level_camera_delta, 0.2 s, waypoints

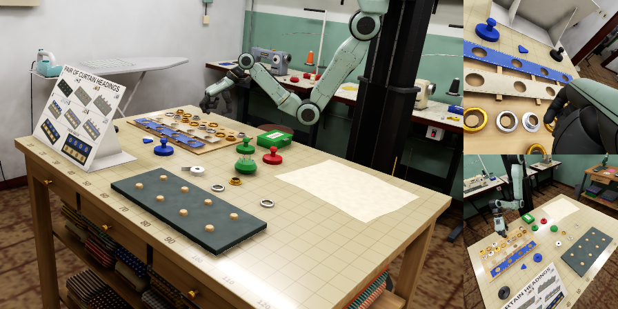R -31 527 1750, 1 100 0, -98 1 -20, 30, tips 22 22 129, 22 89 130, 8 53 89, -13 48 79. Base. Camera 595, 3 37 93, 100 -7 0

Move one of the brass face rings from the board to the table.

R493516529501500501501t500500500i500500500m500500500r500500500 B500500500
